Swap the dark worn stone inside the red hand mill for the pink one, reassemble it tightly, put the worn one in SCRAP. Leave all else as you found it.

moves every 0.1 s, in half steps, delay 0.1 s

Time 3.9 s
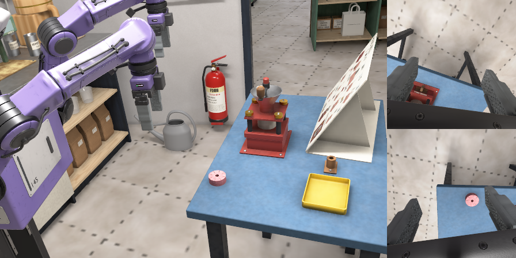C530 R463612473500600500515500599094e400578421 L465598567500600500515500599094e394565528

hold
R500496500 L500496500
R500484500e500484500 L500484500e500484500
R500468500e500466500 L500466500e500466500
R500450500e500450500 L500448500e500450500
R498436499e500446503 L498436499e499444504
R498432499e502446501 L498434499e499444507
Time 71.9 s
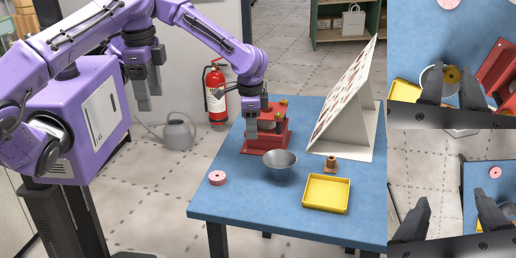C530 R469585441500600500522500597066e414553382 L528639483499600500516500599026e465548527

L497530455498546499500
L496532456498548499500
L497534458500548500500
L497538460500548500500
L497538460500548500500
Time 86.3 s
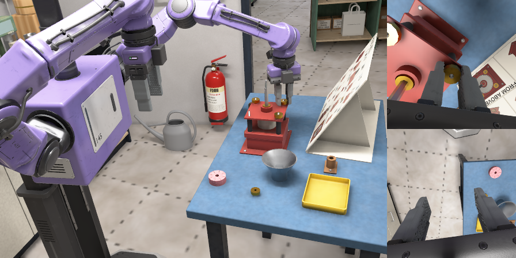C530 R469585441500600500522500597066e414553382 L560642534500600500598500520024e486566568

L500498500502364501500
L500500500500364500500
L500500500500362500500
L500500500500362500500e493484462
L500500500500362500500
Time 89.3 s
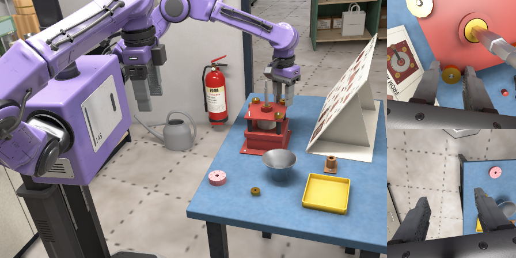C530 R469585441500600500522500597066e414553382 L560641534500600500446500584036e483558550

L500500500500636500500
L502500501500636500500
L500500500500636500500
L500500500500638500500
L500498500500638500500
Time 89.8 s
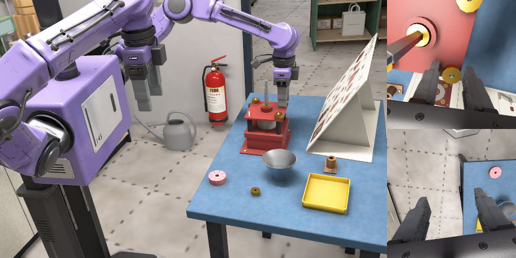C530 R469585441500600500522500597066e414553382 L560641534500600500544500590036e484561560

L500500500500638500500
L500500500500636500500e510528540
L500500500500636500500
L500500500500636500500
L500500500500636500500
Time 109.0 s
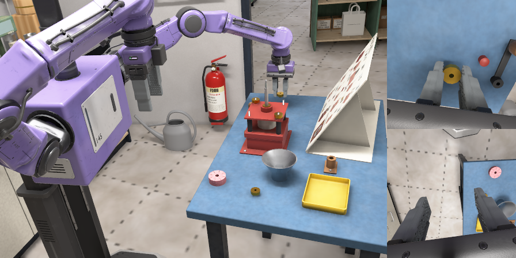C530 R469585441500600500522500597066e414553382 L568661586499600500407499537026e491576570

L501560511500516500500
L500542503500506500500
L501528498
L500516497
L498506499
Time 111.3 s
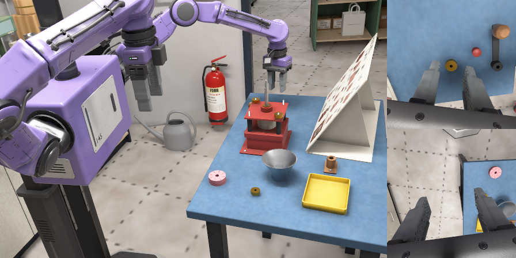C530 R469585441500600500522500597066e414553382 L563650581500600500428500569036e485566572

L452442424499548502500
L451446423500548500500
L449450418502548501500
L446454416502548501500
L445462415500548503500
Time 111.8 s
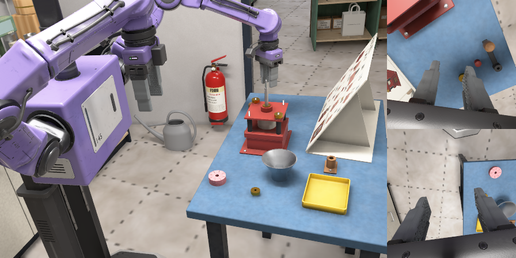C530 R469585441500600500522500597066e414553382 L553637565501600500457500590036e474552569

L445470415499548502500
L446484416499546502500e469474496
L451498423499542502500
L464522444500532500500
L481542467500522500500
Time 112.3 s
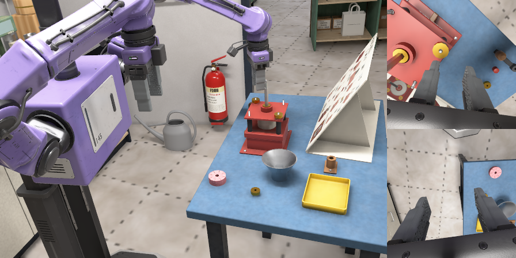C530 R469585441500600500522500597066e414553382 L541631547500600500491500600036e466545567

L493556486
L498556496499512502500
L498540499499544502500
L500520500500584500500
L500504500498616499500e510530562
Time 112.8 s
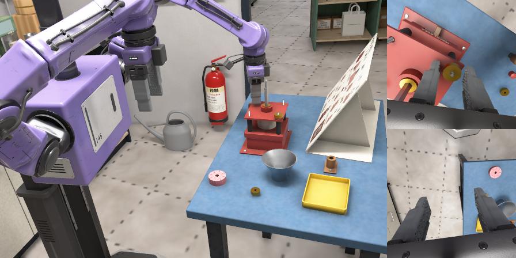C530 R469585441500600500522500597066e414553382 L539641542500600500508500600036e469547567

L500500503500626500500
L500498503500628500500
L502500501500628500500
L501500498500628500500e510540556
L498500499500628500500
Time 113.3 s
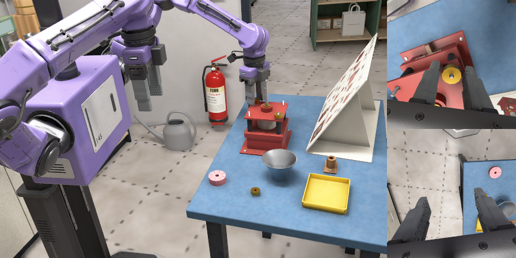C530 R469585441500600500522500597066e414553382 L539642542500600500584500555036e471553579

L500500500500628500500
L500500500500628500500
L500500500500628500500e508544539
L500500500500628500500
L500500500500628500500
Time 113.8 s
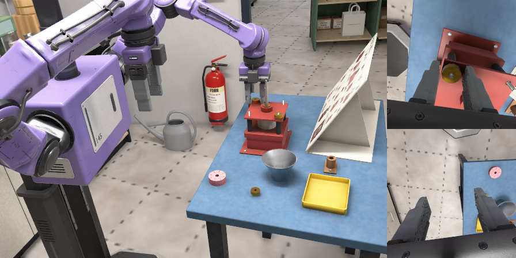C530 R469585441500600500522500597066e414553382 L539642542500600500592500462036e473562589

L500498500500628500500
L500500500500628500500
L500500500500628500500e506540524
L500500500500628500500
L500500500500622500500
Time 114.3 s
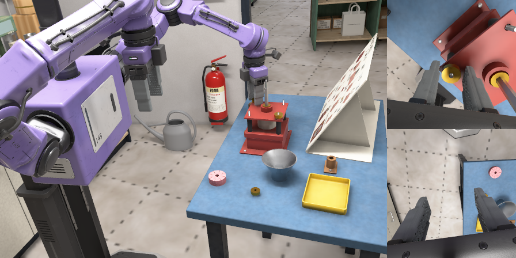C530 R469585441500600500522500597066e414553382 L539642542500600500521500402036e475571595

L500500500500586500500
L500500500500544500500
hold
hold
hold
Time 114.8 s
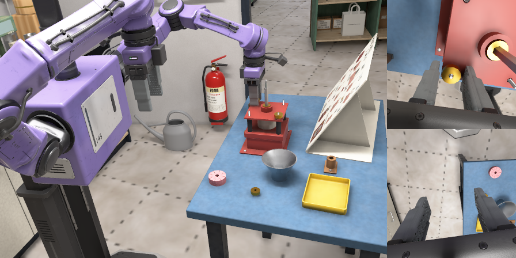C530 R469585441500600500522500597066e414553382 L539642542500600500464500407036e476575597

L500500500500454500464
L500500500500408500500
L500500500500372500500e495472488
L498498499500364500500
L498498499500364500500
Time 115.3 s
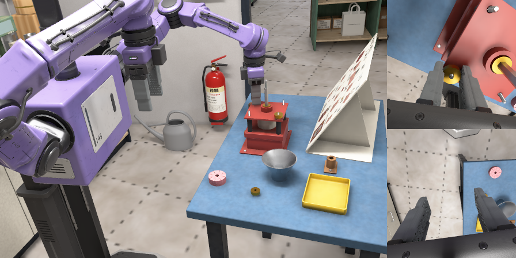C530 R469585441500600500522500597066e414553382 L539642542500600500506500400026e475572595

L498498499498362499500
L498500499498362499500
L498500499500362500500e491460471
L498500499500364500500
L498500499500364500500
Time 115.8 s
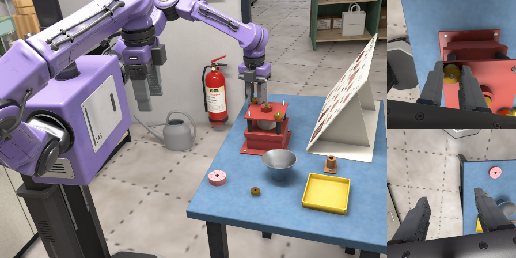C530 R469585441500600500522500598066e414553382 L539642543500600500589500454026e474563590

L498500499500362500500
L498500499500362500500e490456451
L500500497500362500500
L500500497500364500500
L500500497500364500500
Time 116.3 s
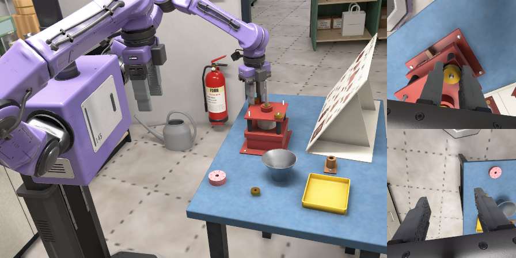C530 R469585441500600500522500597066e414553382 L539642543500600500585500553026e471554580

L498500499500364500500e490468438
L498500499500362500500
L498500499500362500500
L498500499500364500500
L498500499500364500500e494484431
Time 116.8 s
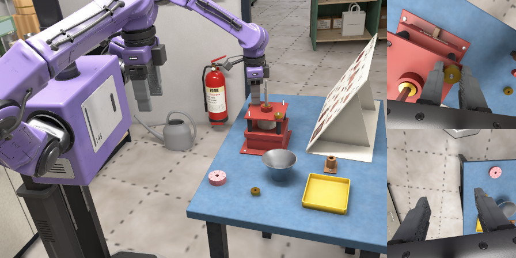C530 R469585441500600500522500597066e414553382 L539642542500600500498500600026e469546566

L498500499502364501500
L498500499502362501500
L498500499502362501500
L498500499502364501500
L498500499502364501500
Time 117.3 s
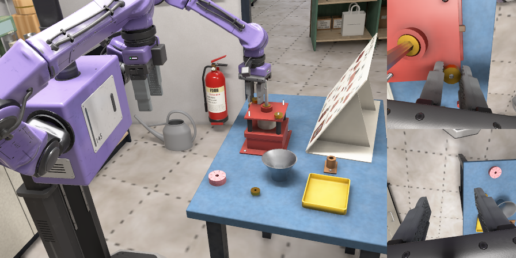C530 R469585441500600500522500597066e414553382 L539642542500600500413500549026e467544551

L498500499502372501500e496504444
L498500499502410501500
L498500499500454500500
L498500499500486500500
hold
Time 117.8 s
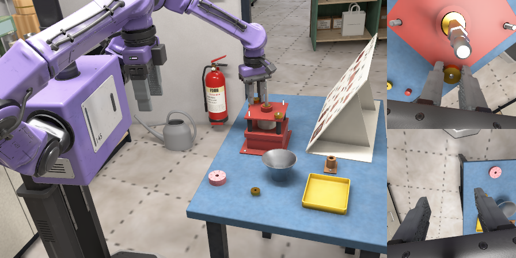C530 R469585441500600500522500597066e414553382 L539642542500600500404500471026e466544541

hold
L497500500500548500510
L497500500500594500500
L500500500500628500500
L502500501500636500500
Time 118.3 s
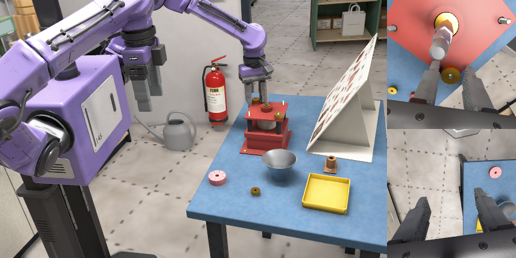C530 R469585441500600500522500597066e414553382 L538642542500600500400500492036e466544543

L502500501500636500500
L500498500500638500500
L500498500500638500500e508510573
L500498500500638500500
L502500501500636500500
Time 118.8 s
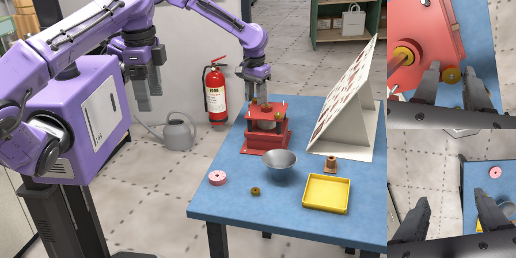C530 R469585441500600500522500597066e414553382 L538642542500600500442500582036e468544557

L500500500500636500500
L500500500500636500500e510528570
L500500500500636500500
L500500500500636500500
L500500500500636500500
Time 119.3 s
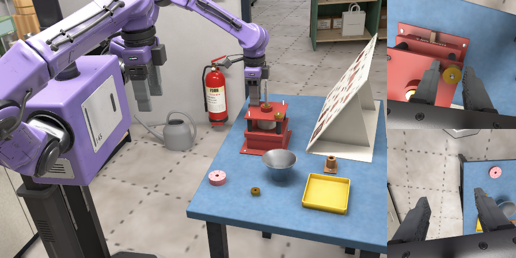C530 R469585441500600500522500597066e414553382 L539642542500600500540500591036e470549573

L500500500500636500500e511542560
L500500500500636500500
L500500500500636500500
L500500500500636500500
L500500500500636500500e510546543
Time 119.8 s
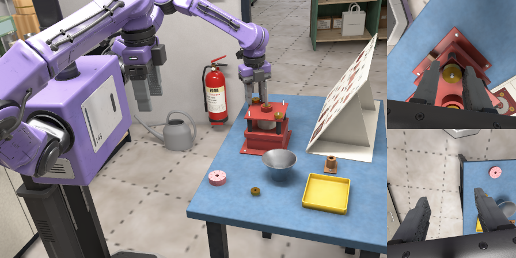C530 R469585441500600500522500597066e414553382 L539642542500600500599500512036e472558585

L500500500500638500500
L499500502500638500500
L500500500500636500500
L500500500500636500500e508542528
L500500500500636500500
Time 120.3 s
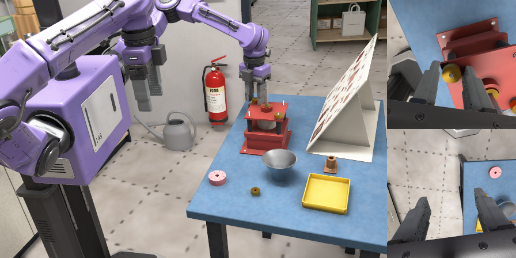C530 R469585441500600500522500597066e414553382 L538642542500600500561500421036e474567593

L500500500500638500500
L500500500500630500500
L500500500500592500500
hold
L500500500
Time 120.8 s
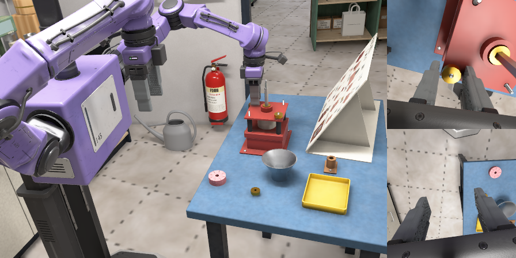C530 R469585441500600500522500597066e414553382 L539642542500600500470500405036e476574597

hold
hold
L500500500498454499464
L500500500498408499500e495484493
L498500499500372500500
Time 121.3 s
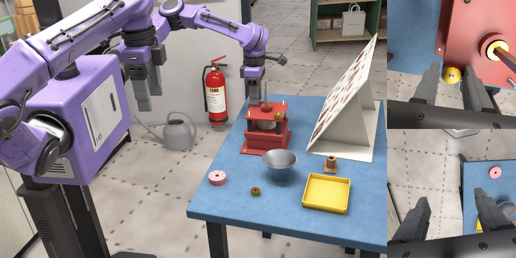C530 R469585441500600500522500597066e414553382 L539642542500600500469500405027e476574597

L498500499500364500500
L498500499500364500500
L498500499500364500500e493462478
L498500499499362502500
L498500499499362502500
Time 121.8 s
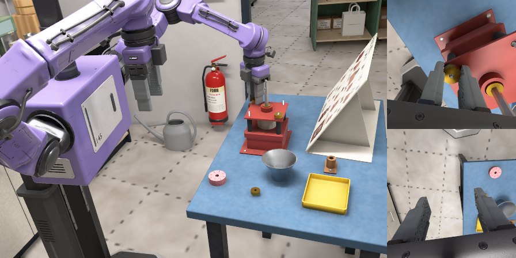C530 R469585441500600500522500597066e414553382 L539642542500600500562500422024e474567593

L498500499500362500500
L498500499500362500500e490458462
L498500499500362500500
L498500499500364500500
L498500499500364500500
